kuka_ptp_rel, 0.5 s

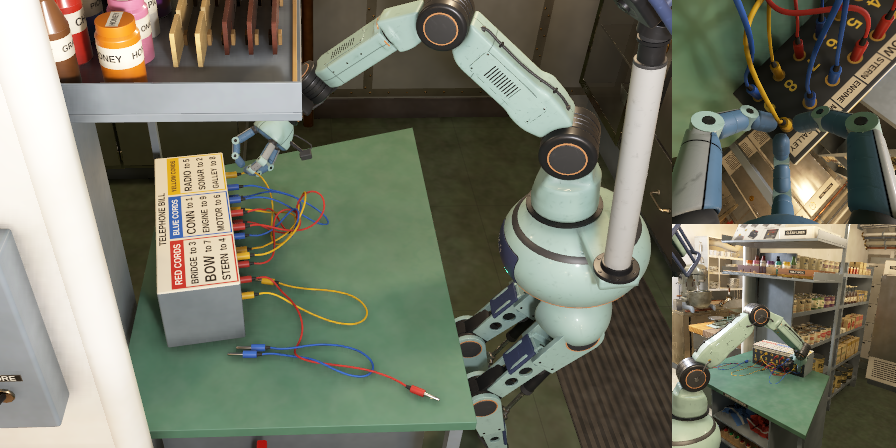R joints 20 37 88 78 45 -116, 667 -70 113, 62 48 -62, 47 40 79, 17, tips 0 -16 133, 14 10 133, -14 5 131. Torso joints 268. Base. Camera 521 1277 1112, -4 -76 -65, -100 3 2

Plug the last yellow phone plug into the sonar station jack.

PTP_REL {A1 -5.97, A2 -7.77, A3 -1.30, A4 -37.34, A5 -10.07, A6 33.65}
GRIP(17.8)
SET_middle({middle_x 0.4, middle_y 0.7, middle_z 0.9})
